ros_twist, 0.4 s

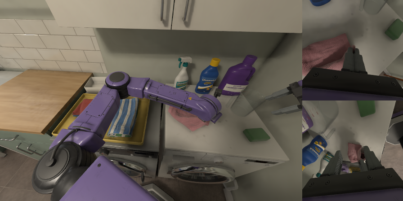R 639 -229 238, 11 40 -91, -86 -42 -28, 57. L 557 -35 123, 62 -22 -76, -34 -94 0, 4. Base. Head 32 46. Camera 118 43 573, 59 37 -72, 53 -85 0

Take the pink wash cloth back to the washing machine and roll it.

right_twist: {linear: {x: 0.016, y: 0.001, z: 0.014}, angular: {x: 0.02, y: -0.03, z: 0.00}}
right_gripper: {position: 0.057}
left_twist: {linear: {x: -0.031, y: -0.105, z: -0.108}, angular: {x: 0.06, y: 0.14, z: -0.16}}
left_gripper: {position: 0.000}
cmd_vel: {linear: {x: 0.000, y: 0.000}, angular: {z: 0.000}}
head: {pan: 0.00, tilt: 0.00}
